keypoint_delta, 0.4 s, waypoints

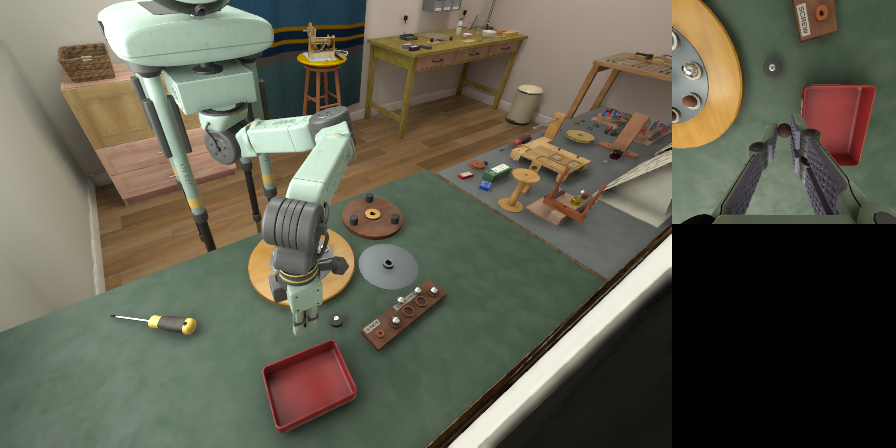R -54 523 310, -1 100 1, 39 1 -92, 16. Base. Camera 619, 1 67 74, 100 -2 0

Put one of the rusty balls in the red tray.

R484510420505500492499499505 B500500500
